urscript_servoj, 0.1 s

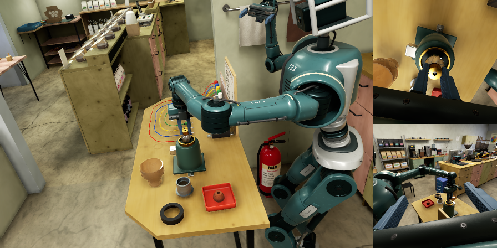R joints 51 44 23 117 -53 90 -16, 307 -244 520, 19 98 -7, 96 -18 21, 110. L joints 96 37 -94 87 -85 89 -15, 516 181 175, 0 0 -100, -91 -41 0, 22. Torso joints 405. Base. Camera 87 1086 798, 36 -78 -51, -93 -35 -12
servoj([0.8857, 0.7718, 0.4078, 2.0397, -0.9194, 1.5652, -0.2738]) # right
rq_move(0) # right
servoj([1.6763, 0.6450, -1.6490, 1.5240, -1.4834, 1.5582, -0.2693]) # left
rq_move(203) # left
set_torso([0.405])
set_base([0.000, 0.000, 0.0000])

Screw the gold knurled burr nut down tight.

servoj([0.8856, 0.7724, 0.4090, 2.0412, -0.9186, 1.5649, -0.2725]) # right
servoj([1.6655, 0.6447, -1.6333, 1.5281, -1.4984, 1.5741, -0.7260]) # left
rq_move(254) # left
set_base([0.000, 0.000, 0.0002])
